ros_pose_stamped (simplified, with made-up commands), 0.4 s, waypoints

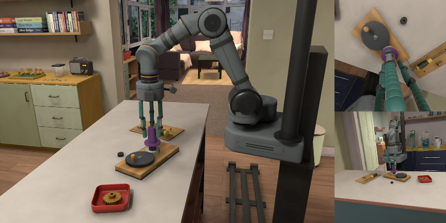R 413 255 110, 0 0 -100, 100 -7 0, 46. Base. Camera -56 1077 520, 42 -85 -33, -90 -43 -2
pose: {position: {x: 0.4129, y: 0.2547, z: 0.1098}, orientation: {x: 0.731, y: 0.682, z: 0.000, w: 0.002}}
gripper: {position: 0.0463}
base: {forward: 0.0000, left: 0.0000, turn_left: 0.000}

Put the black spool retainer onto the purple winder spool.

pose: {position: {x: 0.4134, y: 0.2548, z: 0.1447}, orientation: {x: 0.728, y: 0.686, z: 0.002, w: -0.002}}
base: {forward: 0.0000, left: 0.0005, turn_left: 0.000}
